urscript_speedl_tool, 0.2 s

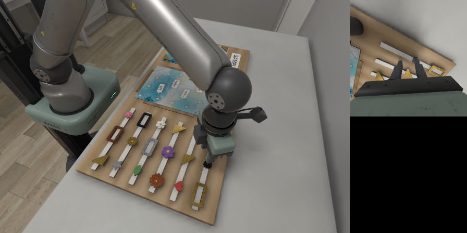R 93 446 239, 0 100 0, 22 0 -98, 33. Camera 503, 1 78 63, 100 -1 0

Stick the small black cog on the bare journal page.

speedl(in_tool([-0.009, 0.081, 0.009, 0.02, -0.01, -0.07]), a=5)
rq_move(179)
